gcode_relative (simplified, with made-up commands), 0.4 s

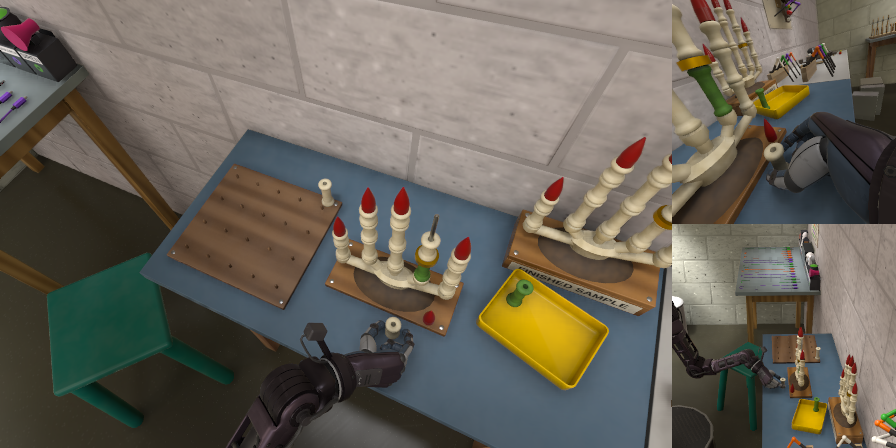R 451 -509 18, 75 -33 -57, -40 -91 0, 17, tips 12 19 104, 13 60 106, 6 37 62, -8 33 55, -18 33 50. Base. Camera 270 -460 672, 51 4 -86, -6 -100 -8

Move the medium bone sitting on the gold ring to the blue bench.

G91 G1 X-27.7 Y11.7 Z36.4 A0.0 B0.0 C-0.6 S16.5
